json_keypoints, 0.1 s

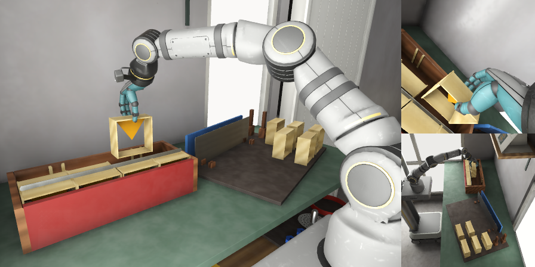R 646 142 247, 1 -2 -100, 100 0 1, 38, tips 13 14 104, 20 65 105, 5 64 105. Base. Camera -45 439 428, 75 -59 -30, -62 -79 2
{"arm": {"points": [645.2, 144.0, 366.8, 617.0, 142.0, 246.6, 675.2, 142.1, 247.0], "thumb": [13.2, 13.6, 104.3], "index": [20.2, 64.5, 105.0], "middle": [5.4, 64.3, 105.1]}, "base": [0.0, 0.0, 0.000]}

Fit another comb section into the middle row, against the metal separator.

{"arm": {"points": [646.8, 149.7, 340.4, 625.5, 145.8, 220.4, 669.2, 146.5, 220.5], "thumb": [12.8, 20.6, 103.5], "index": [19.9, 61.8, 104.5], "middle": [5.3, 60.6, 104.2]}, "base": [0.2, -0.1, 0.000]}
